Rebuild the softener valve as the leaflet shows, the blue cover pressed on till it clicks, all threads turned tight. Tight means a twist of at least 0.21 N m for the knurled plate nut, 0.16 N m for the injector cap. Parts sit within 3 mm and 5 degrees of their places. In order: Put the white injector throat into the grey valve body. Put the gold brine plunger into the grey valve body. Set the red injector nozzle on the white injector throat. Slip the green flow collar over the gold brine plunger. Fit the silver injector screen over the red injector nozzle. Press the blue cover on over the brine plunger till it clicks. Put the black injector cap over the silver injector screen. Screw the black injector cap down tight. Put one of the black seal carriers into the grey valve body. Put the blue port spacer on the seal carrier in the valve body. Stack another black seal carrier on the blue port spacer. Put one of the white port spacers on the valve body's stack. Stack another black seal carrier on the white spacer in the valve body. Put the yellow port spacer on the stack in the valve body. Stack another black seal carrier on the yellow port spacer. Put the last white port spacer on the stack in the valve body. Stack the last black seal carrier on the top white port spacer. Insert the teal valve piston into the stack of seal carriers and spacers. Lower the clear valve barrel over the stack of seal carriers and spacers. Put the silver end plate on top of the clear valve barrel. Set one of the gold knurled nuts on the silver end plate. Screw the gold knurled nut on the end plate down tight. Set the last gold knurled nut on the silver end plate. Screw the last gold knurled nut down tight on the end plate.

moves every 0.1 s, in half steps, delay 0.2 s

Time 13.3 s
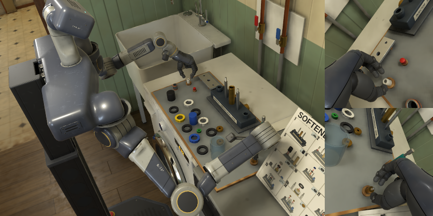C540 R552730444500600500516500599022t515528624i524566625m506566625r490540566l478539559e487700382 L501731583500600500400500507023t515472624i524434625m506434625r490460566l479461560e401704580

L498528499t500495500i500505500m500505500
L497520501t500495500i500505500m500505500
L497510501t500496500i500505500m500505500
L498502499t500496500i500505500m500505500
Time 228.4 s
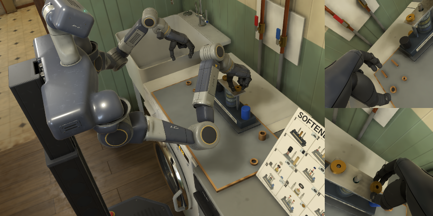C540 R549703509500600501597500524022t515528624i523566625m506566625r490543556l478542551e505692435 L497694569500600500401500489060t515491624i524416625m507415626r490460566l479460559e416695584

R499500497498594499500t500499500i500501500m500501500
R499500497500518500500t501499500i500503500m500503500e499490515
R499502497499438502500t501498500i500504500m500504500
R499500493500400500500
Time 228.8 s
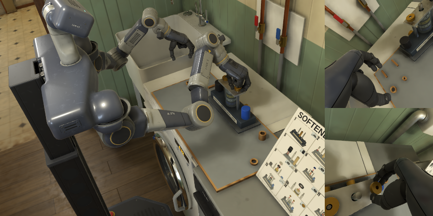C540 R549703510500600500590500457024t515527625i524566625m506567626r490543556l478542551e503685453 L497694569500600500401500489060t515491624i524416625m507415626r490460566l479460559e416695584

R497498494500392500500e511530413
R497498496500390500500
R498498499500390500500t500499500r500499502l500500502
R498498499502390501500r500498506l501498505
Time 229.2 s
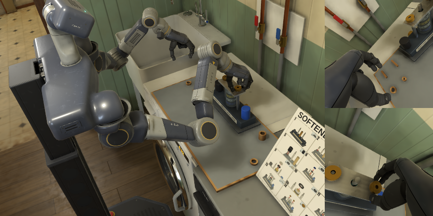C540 R549703509500600499596500527030t516525625i524570625m506570626r490543556l478542551e506691438 L497694568500600500401500489060t515491624i524416625m507415626r490460566l479460559e416695584

R498496499502390501500t499506500i500496500m500495500r500497510l501497508
R499496497502390501500i500495500
R498496499504406500500t500507500i499500500m500494500
R498496499504480500500t500502499i500499499m500498499e505492496
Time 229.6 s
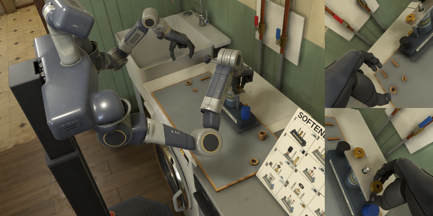C540 R549703509500600498547501588026t515527625i524569626m506568626r490540563l479539557e506692428 L497694569500600500401500489060t515491624i524416625m507415626r490460566l479460559e416695584

R496498498500560500500t500506498i500497499m500497498
R496498498500600500500t501511497i500494499m500496498r500500497l501500498
R496498500501608498500
R497498501501610498500m500494498r500500497l501500497
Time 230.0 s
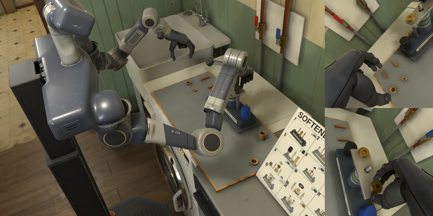C540 R549703509500600499550501587023t514529625i524568625m506567626r490540566l479539559e507691427 L497694569500600500401500489060t515491624i524416625m507415626r490460566l479460559e416695584

R499498502500610500500t502511497i499494499r500500497l501500497
R500496500500608500500t502512497m500494498e499474572
R500496500500608500500t502510497i499496499m500496498
R500498500500610500500t501504500i500499500m500499500r500500501l500500501
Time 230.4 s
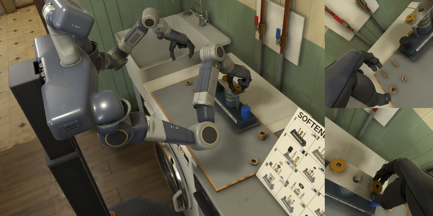C540 R549703509500600500597500524022t514528625i524566625m506566625r490540562l479539556e506692435 L497694569500600500401500489060t515491624i524416625m507415626r490460566l479460559e416695584

R498496499498596499500t501500500i500502500m500501500
R499496497498520499500t501499500i500503500m500503500e498486517
R500498496500438500500t501497500i500504500m500504500r500500501
R499500493500398500500
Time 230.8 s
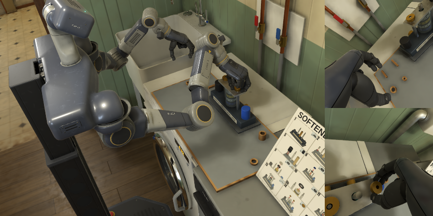C540 R549703510500600500590500457025t514527625i524567625m507568626r490540562l479539556e503685452 L497694569500600500401500489060t515491624i524416625m507415626r490460566l479460559e416695584

R497500492500392500500i500501500e512530416
R497500496500390500500t499498500
R498498499500390500500t500499500m500499500r500500502l500500502
R498498499500390500500
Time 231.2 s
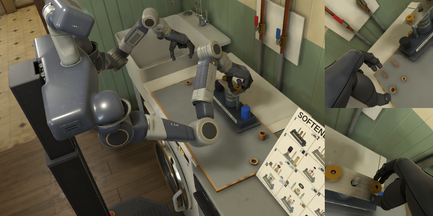C540 R549703509500600500596500527030t515524625i524570625m507571626r490540563l479539556e506690438 L497694568500600500401500489060t515491624i524416625m507415626r490460566l479460559e416695584

R498498499502390501500t501507499i500496500m500495499r500501503l500500503
R501498498502392501500t500508499i500495500m500494499
R501496498502406501500i500495500m500494500
R498498499502480501500t500500499i499499500m500499500e505488498
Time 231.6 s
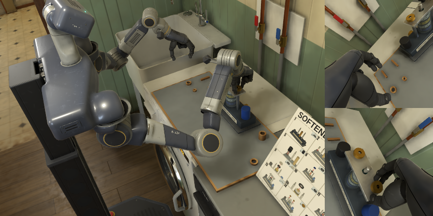C540 R549703509500600499547501588026t515526625i524568625m507568625r490540565l479539559e507692428 L497694569500600500401500489060t515491624i524416625m507415626r490460566l479460559e416695584

R496498498502562501500t500504499i499497499m500499499r500500499
R496498495500600500500t501510498i499496499m500497498r500500497l500500498
R496498498501608498500t501512497i499494498m499495498l501500497
R498498499501610498500m499493497r500500497
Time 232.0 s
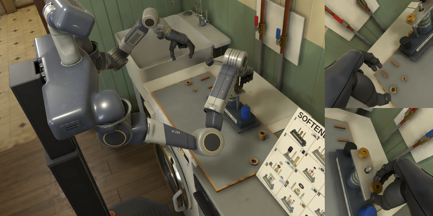C540 R549703509500600500550501587024t515528624i524567626m507568626r490541566l479539560e507691427 L497694569500600500401500489060t515491624i524416625m507415626r490460566l479460559e416695584

R500498500500610500500r500500497l501501497
R501498498500608500500m500494498r500500497e499474572
R501496498501608498500t501507498i499496499m500496499l500500499
R501496498501610498500t501503500i500499500m500499500r500500501l500499501
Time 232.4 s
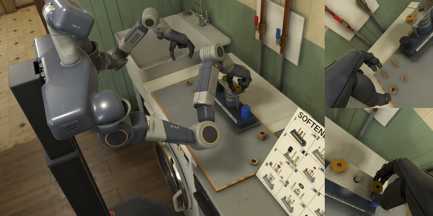C540 R549704509499600500597501524022t515529624i524567625m506566625r490540562l479540556e506691435 L497694569500600500401500489060t515491624i524416625m507415626r490460566l479460559e416695584

R499498497500594500500t501500500i500501500m500502500
R499498497500518500500t500499500i500503500m500503500
R500498496500438500500t501499500i500503500m500503500r500500501e515518445
R499500493500398500500m500502500
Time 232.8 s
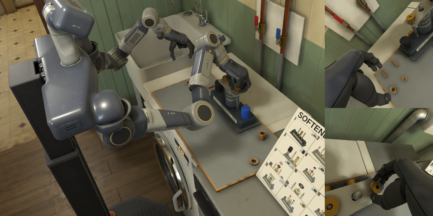C540 R549703510500600500590500457024t514528624i524568625m506567625r490540562l479539556e504684452 L497694569500600500401500489060t515491624i524416625m507415626r490460566l479460559e416695584

R499500493500390500500m500500499
R497500496500390500500t499501499m500499500
R498498499502390501500e504514432
R498498499502390501500t500498500m500500501r500500501l500500501
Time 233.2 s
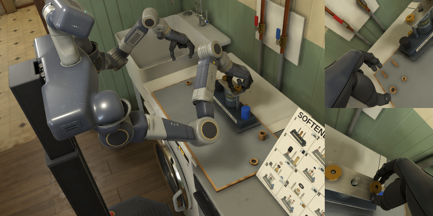C540 R549703509500600499596501527028t515526624i524570625m506569624r490540563l479539556e506690438 L497694568500600500401500489060t515491624i524416625m507415626r490460566l479460559e416695584

R499496497503390499500t500503500i500496500m501497500r500500503l500500503
R499498497503390499500i500495500m501496500
R501496498504406500500t500504500m500495500
R497498501504480502500t500503500i499500499m500501500
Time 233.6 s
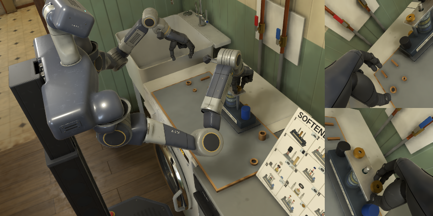C540 R549703509500600498547501588026t515527624i524569625m506568625r491540564l479539558e507691427 L497694569500600500401500489060t515491624i524416625m507415626r490460566l479460559e416695584

R494498499502560501500t500501499i499497499m500499499
R495498497500600500500t501507498i499496499m500498499r500500499l500500499e493518496
R496498498501608498500t502510497i499494499m500494498r500500497l501500497
R497498501501610498500
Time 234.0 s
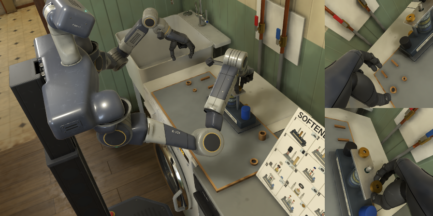C540 R549703509500600499550501587023t514529624i524568625m506567625r490540565l479539559e507691427 L497694569500600500401500489060t515491624i524416625m507415626r490460566l479460559e416695584

R499498502500610500500i499494499r500500497l501501497
R500498500500608500500r500500497l501500497e499472572
R500498500500608500500t502510498i500496499l500500498
R500498500500610500500r499500497l500500498
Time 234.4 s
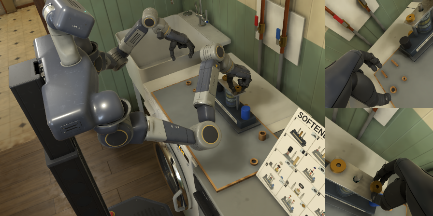C540 R549704509499600500597501524021t514529624i524566625m507565625r491540562l479539556e506691434 L497694569500600500401500489060t515491624i524416625m507415626r490460566l479460559e416695584

R500498500498602499500
R498498499498564499500m499497499r500501497l500501498
hold
hold
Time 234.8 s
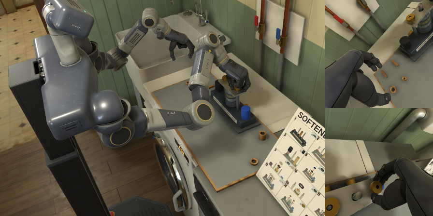C540 R549703510500600500587500451021t513529624i524566625m506565625r490540559l479540553e504684452 L497694569500600500401500489060t515491624i524416625m507415626r490460566l479460559e416695584

R500498496500500500500t504510497r499501499l500501499
R500498496500492500500t503508498i499497499m500497499
R502498496500456500500t501503500i500499500m500499500r500500499e514514460
R502498496499414502500t499499500i500501500m500501500r501499500l500499501
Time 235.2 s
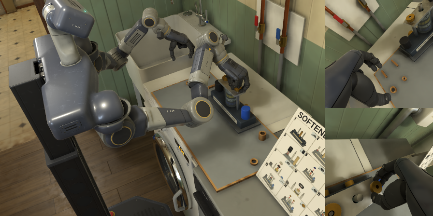C540 R549703510501600500585499448021t514529624i524566625m506565625r490541557l479541552e503683455 L497694569500600500401500489060t515491624i524416625m507415626r490460566l479460559e416695584

R500498496501394503500t499498500i500502500m500503500
R500500496501390503500t499498500i500503500m500504500r500500501e512530412
R499500497500390500500
R497500496500390500500i500501500
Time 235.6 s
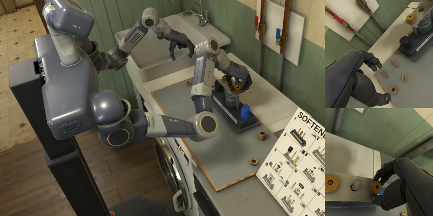C540 R549703509500600500600500497025t514527624i524568625m506566625r491541557l478540552e506688442 L497694569500600500401500489060t515491624i524416625m507415626r490460566l479460559e416695584

R499498497502390501500t500499500r500500501l501500501
R499498497502390501500t501505500i500496500m501496500r500499508l501499507
R499498497502392501500
R501496498504406502500t501505500i500496500m501495500e512470502
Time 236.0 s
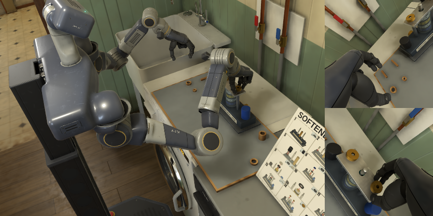C540 R549704509500600499563501577029t514525624i524569625m506569625r491541558l479540553e507692428 L497694569500600500401500489060t515491624i524416625m507415626r490460566l479460559e416695584

R498496499504480502500t500501500i499499500m500499500
R496498498500562500500t500505498i499497499m500499499
R495498497501602498500t501510497i499495498m499497498r500500497l500500497
R496498498501608498500t503512497m500495498l501500497
